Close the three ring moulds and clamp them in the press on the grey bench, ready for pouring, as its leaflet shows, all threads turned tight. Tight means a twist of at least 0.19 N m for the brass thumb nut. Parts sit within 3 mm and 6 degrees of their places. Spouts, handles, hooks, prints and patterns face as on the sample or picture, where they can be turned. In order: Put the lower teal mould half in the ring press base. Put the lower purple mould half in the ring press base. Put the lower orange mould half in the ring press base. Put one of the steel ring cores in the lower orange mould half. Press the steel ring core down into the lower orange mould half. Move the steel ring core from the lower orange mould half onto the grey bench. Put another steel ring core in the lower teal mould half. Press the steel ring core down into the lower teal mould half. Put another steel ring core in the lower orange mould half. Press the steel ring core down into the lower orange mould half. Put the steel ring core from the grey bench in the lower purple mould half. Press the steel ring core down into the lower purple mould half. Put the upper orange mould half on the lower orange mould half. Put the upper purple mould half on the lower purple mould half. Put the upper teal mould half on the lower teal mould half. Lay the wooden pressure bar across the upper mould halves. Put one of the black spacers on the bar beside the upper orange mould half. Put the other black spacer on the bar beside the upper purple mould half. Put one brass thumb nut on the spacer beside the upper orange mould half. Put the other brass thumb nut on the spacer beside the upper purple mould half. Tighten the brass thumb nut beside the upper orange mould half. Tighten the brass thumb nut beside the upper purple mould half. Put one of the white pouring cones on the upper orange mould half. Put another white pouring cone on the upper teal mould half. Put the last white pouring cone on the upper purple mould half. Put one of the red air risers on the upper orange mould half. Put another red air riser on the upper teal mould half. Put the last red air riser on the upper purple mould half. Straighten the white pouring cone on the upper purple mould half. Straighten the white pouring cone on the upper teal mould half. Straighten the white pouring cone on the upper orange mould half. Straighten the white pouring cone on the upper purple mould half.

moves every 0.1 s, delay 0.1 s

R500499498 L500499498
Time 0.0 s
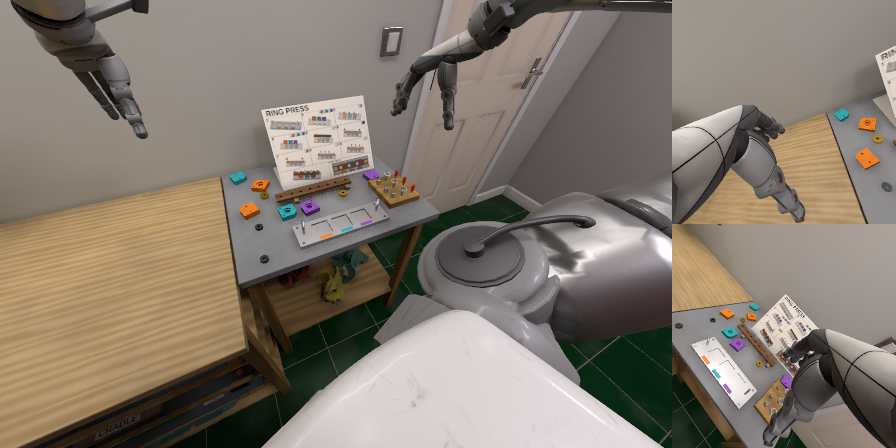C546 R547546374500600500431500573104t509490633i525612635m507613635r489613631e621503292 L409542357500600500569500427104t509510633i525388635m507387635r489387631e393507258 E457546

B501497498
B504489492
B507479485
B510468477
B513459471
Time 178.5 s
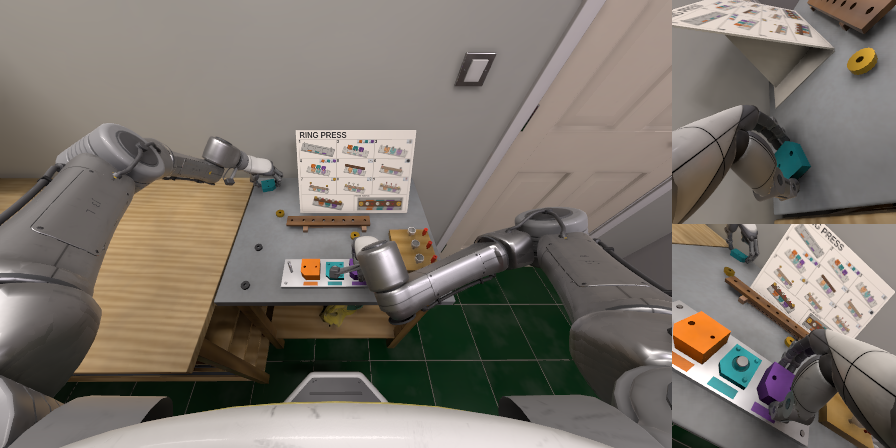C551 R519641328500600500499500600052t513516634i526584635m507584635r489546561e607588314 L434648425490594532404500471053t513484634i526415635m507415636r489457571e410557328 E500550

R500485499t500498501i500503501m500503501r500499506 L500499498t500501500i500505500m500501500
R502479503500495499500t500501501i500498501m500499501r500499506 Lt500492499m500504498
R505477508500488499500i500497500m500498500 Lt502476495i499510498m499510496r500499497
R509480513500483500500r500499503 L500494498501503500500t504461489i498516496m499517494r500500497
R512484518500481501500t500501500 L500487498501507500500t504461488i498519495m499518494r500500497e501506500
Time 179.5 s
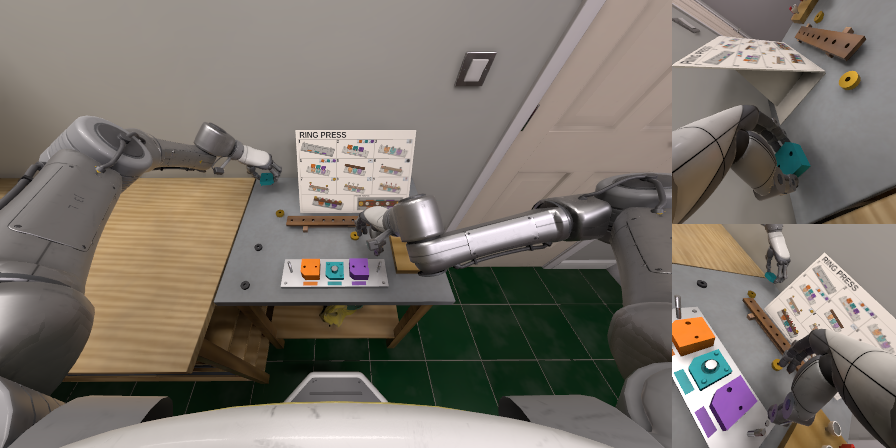C551 R526628342501600500456501590060t512513634i525589635m507589635r489544571e625564310 L436636421498594535400500494043t514479634i526420635m506420634r489456565e405552326 E500550

R517496523500481501500 L526488459499518500500t503462488r500499497e486484493
R520495519500481501500 L528494458499519500500t503462487e490487494
R524495513501482500500 L528499457499519499500t503462487r500499498e495492497
R525495503501482501500 L529500457499519499500t503462487e498491498
R525495493500482501500 L529501456499518500500t502462487r500499499
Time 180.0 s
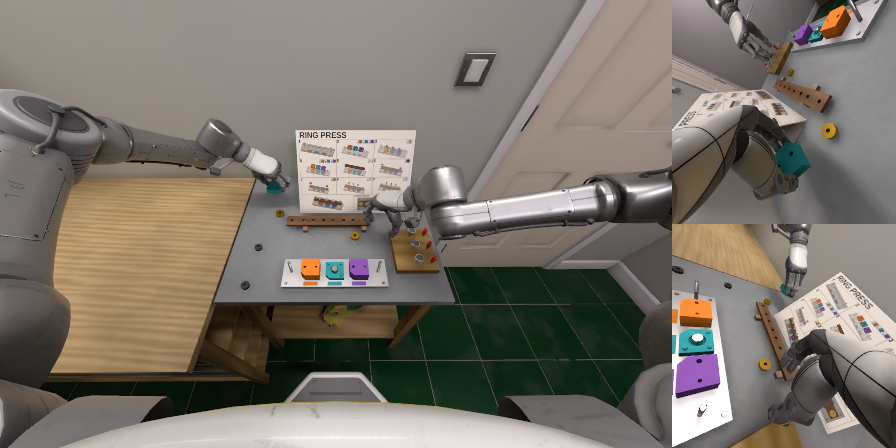C551 R536626353501600500427500569060t512513634i525589635m507589635r489544571e633549303 L450631401509594534404499528043t514479634i525420635m506420635r489455561e396542322 E500550

R523495484500482500500 L529501457499518500500t502462488i498520495r500499499
R520496479500481500500 L528500457499519499500t502462488
R517497477500481500500 L528500457499519499500t502462488
R516498475499481499500 L528501457499518500500t502462487m500518494
R515502475499481499500e492467500 L528501458499518500500t502462488
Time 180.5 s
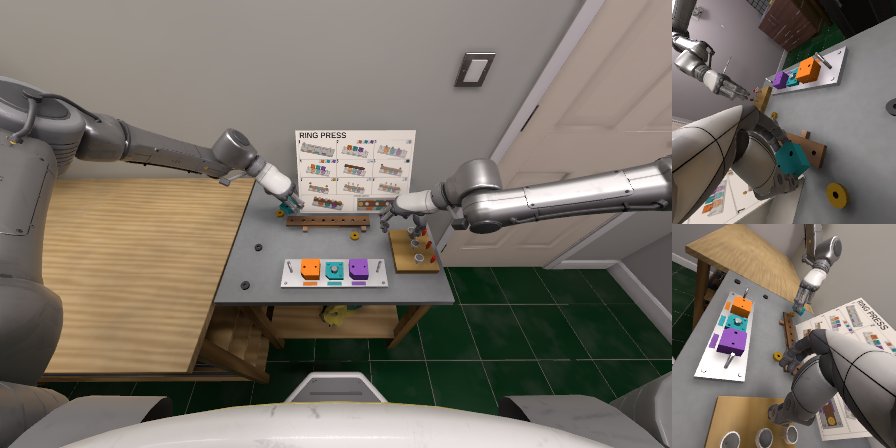C551 R548625346499600501408499540060t512513634i525589635m507589635r489544571e638534295 L465632378520594529419499558043t514479634i525420635m506420635r489453560e396538321 E500550

R515506476499481499500 L528500458499518500500t502462488
R512509480499481498500 L529501457499519500500t502462488
R507512486499481499500 L529501458500519500500t501462488
R502510492499485499500 L528500459500518499500t501462488m499518495e519498509
L528501458499518499500t501462488e523497510
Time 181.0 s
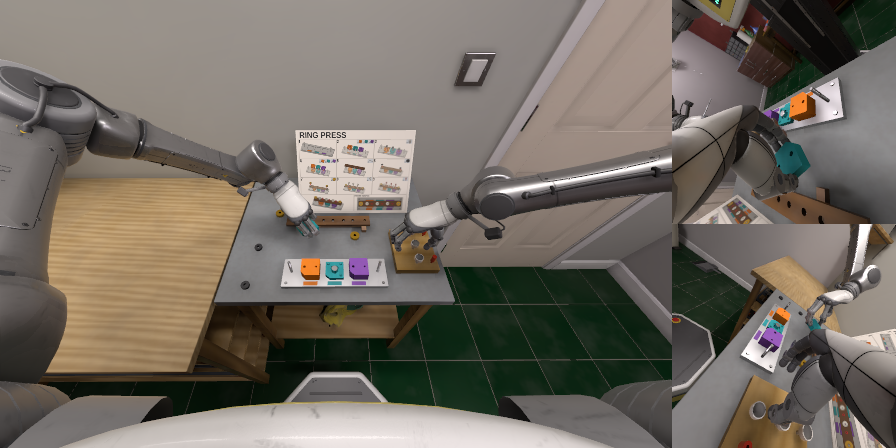C551 R555628336499600501400499506060t512513634i525589635m507589635r489544571e637526294 L481632356528594521443499582043t514479634i525420635m507420635r489453560e401535324 E500550

R499500498 L527502458499518500500t501462488e526500511
L527502459499518500500t501462488
L524503464499518500500t501462488
L520506470500518500500t501462488
L514508480500518500500t501462488
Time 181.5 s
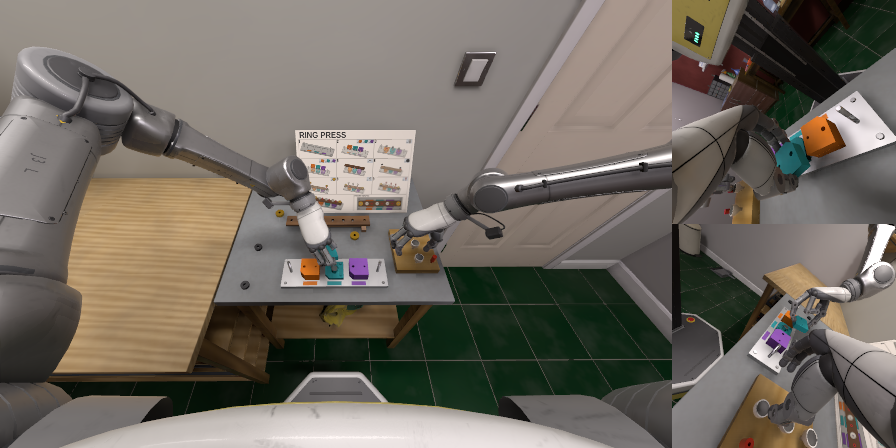C551 R555629335500600500400500499060t512513634i525589635m507589635r489544571e636527295 L496634334533594509474500597043t514479634i525420635m507420635r489453560e414534329 E500550

L507510489500518500500t501462488
L502508496500513500500t500462488
L500504498500506500500t500462488
Lt500462488
Lt500462488
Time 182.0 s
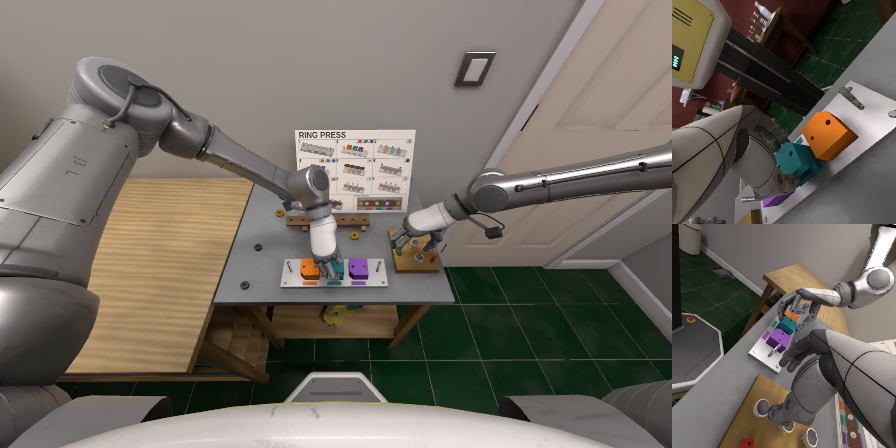C551 R555629335500600500400500499060t512513634i525589635m507589635r489544571e636527295 L500638328534594501500499600043t514479634i525420635m507420635r489453560e423537332 E500550

Lt500462488
Lt500462488
Lt500462488
R498499499 Lt500462488
Lt500462488
R498499498 Lt499462488
Lt499462488
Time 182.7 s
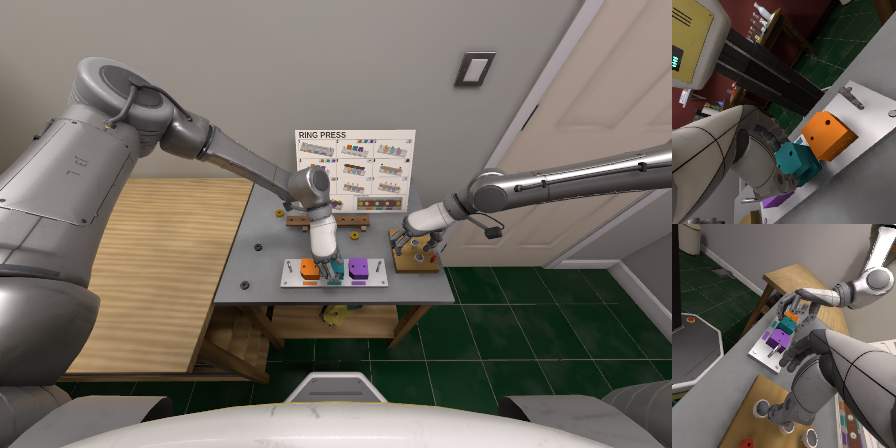C551 R555629335500600500400500499060t512513634i525589635m507589635r489544571e636527295 L500638328534594501500499600043t514479634i525420635m507420635r489453560e424537332 E500550

Lt499462488
Lt499462488
L499502500499500500500t499462488
L498504500t499462488
L498504500499500500500t499462488
L499503499t499462488
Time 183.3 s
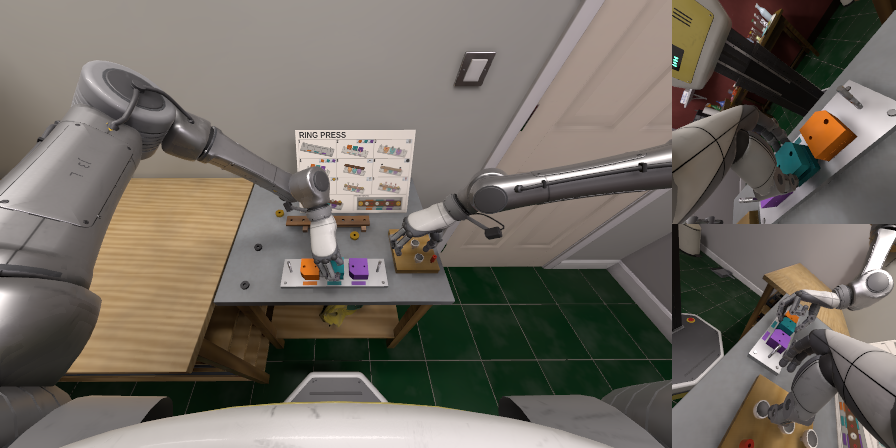C551 R555629335500600500400500499060t512513634i525589635m507589635r489544571e636527295 L500639328534594500500500600043t514479634i525420635m507420635r489453560e424538332 E500550

L500503498t498462487
L499503499t498462487m500518494
L499505499t498462487
L499507499t498463488i499519495
Lt498462487
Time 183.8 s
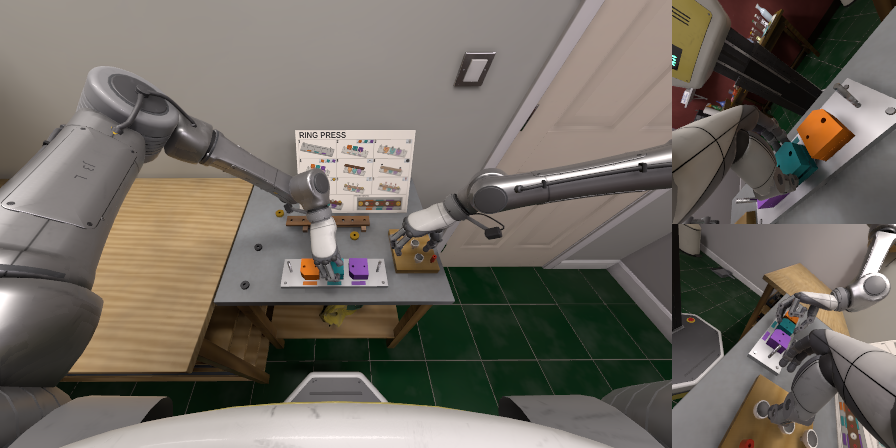C551 R555629335500600500400500499060t512513634i525589635m507589635r489544571e636527295 L500641328534594499500501600043t514479634i525420635m507420635r489453560e424540333 E500550

Lt498462487
Lt498461487
Lt498461488
R498499501500502500500t500502500i500498500m500498500 Lt498471493i498513498m499513497
R492500505500508500500t500501500i500499500m500499500 L499501500t499491499i499504500m500504500
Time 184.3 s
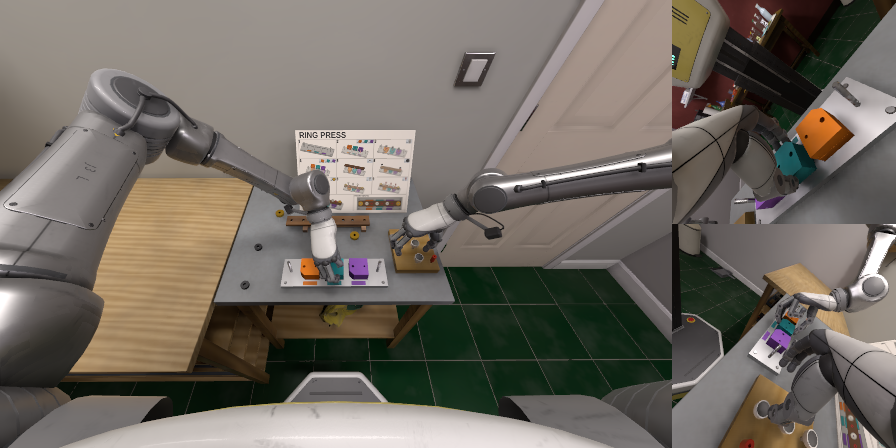C551 R555629335500600500400500499060t512513634i525589635m507589635r489544571e636527296 L500641328534594499500501600045t513481634i526420635m508419635r489453560e424540333 E500550

R486501509500514500500t501511499i500495500m500495499r500500499 L499498500t500500499i501500500m500501500
R479502512500517500500t500501500i500499500m500499500r500499500e491506513 Lt500500499i501500500m500500499
R474502514500518500500t500502500i500498500m500499500e500526509 Lt500500499
R472502514501518500500t501514498i500491499m500492499r500500499e502540508 Li499500499m500500499
R473502516501518501500t500501500i500499500m500499500r500501500 Lt500502500i499497499m500497500
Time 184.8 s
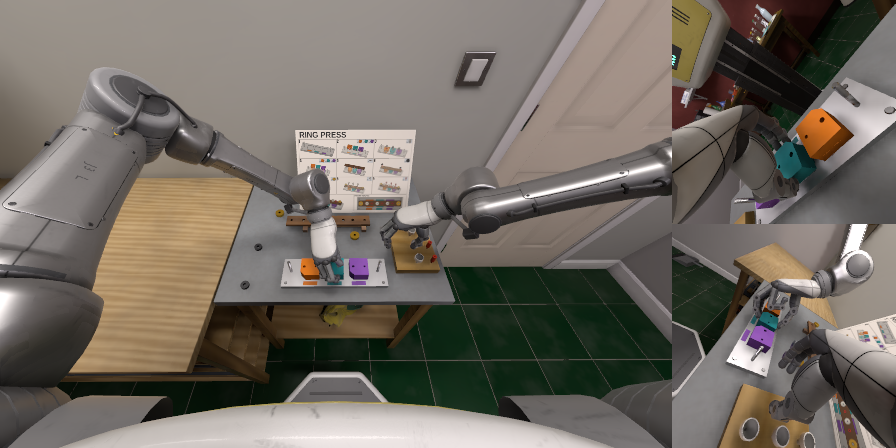C551 R547630340501600499403501523053t513517634i525586635m507586635r489543571e634530300 L501641328534594499500501600050t513484633i527418636m507417635r489453560e424540332 E500550

R473502517501518501500t500507499i500496500m500496500 L499498499t499505501i499493500m500493501r500502504
R473502518502518501500t499492501i500504501m500503501r500500501 L499496499t499506501i499491500m499491500r500503507
R473503517502518501500 L499490499t499503501i500495500m499496500r500503507
R473503517501519500500 L498483499500499500500t500499500i499500500r500501506
R473502517501519500500 L496475498500494502500i500502500m500502500r500500505e493479496
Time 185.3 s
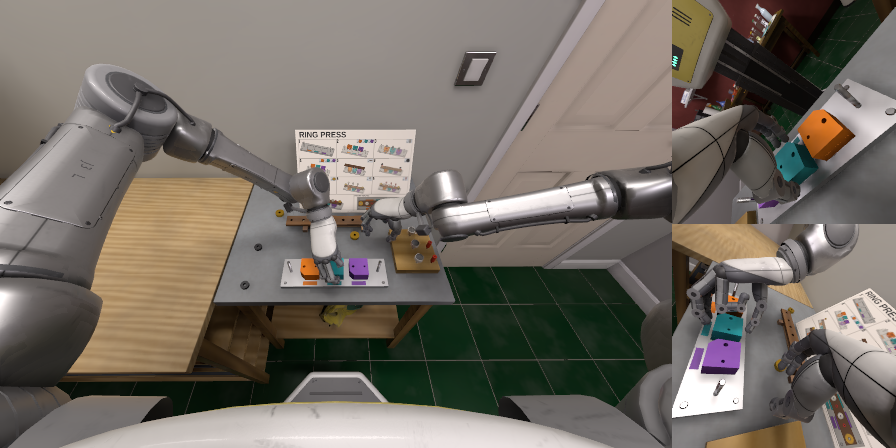C551 R533632350500600499416500554047t514520634i525583636m507584635r489544571e630550305 L500639328534594499500501600064t512489634i526409635m507409635r489456566e424538332 E500550

R473502517501518500500t500499500 L492472497500488503500t501497500i500502500r500500504e487473493
R473502517501518500500 L482475495499485504500t501494500i500505500m500504500
R473503516501518500500 L472483494499484504500t501491500i500508500m500507500
R473503517501518500500 L466491493499483504500t502489500i500511500m500510500
R473503517501518500500 L462498493498483505500t502490500i500511500m500511500
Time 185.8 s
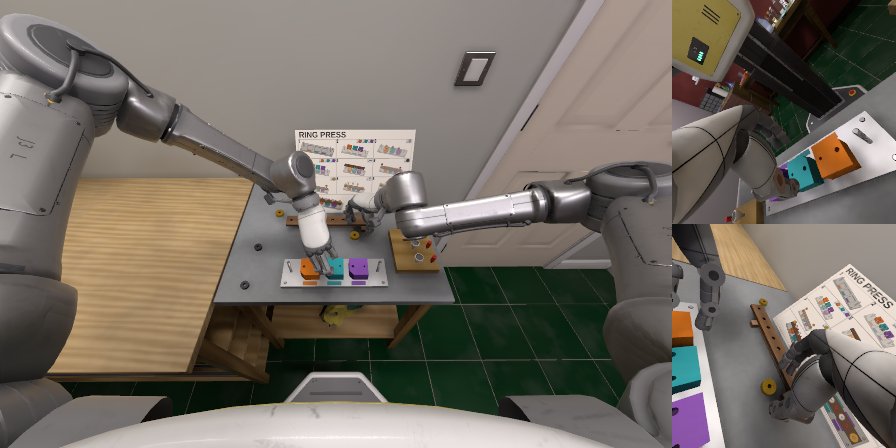C551 R518634359500600499439501579050t513518634i525584636m507584635r489544571e618564315 L493627327528596506478500598052t513483634i525415635m507414635r489457571e414525327 E500550

R473503517501518500500e464516518 L461502493498483505500t500497500i500501500m500502500
R474503517501518500500e462513517 L462505493498483504500t501485497i499507499m500507498r500499498e464502482
R474503517501518500500 L462506493497483504500t500501500i500501500m500502500r500499500e460510480
R474504516501518499500 L462507493497483504500t500499501i500504501m500504501r500500501e461513478
R475506516501518499500 L462507493497484504500t500494499i500503500m500504500r500501500e463511476
